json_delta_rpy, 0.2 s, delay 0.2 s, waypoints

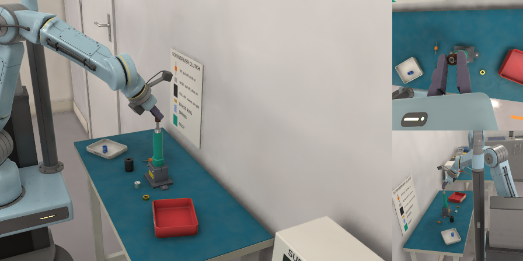R 309 465 228, -16 61 -77, 97 22 -2, 15. Base. Camera 1323 72 669, -81 42 -41, 44 90 3

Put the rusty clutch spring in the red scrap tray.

{"arm": {"position": {"x": 36.1, "y": -13.6, "z": 36.1}, "rotation": {"roll": 0.1, "pitch": -0.1, "yaw": -0.1}, "grip": 0.00}, "base": {"forward": -0.2, "left": 0.0, "turn_left": 0.0}}
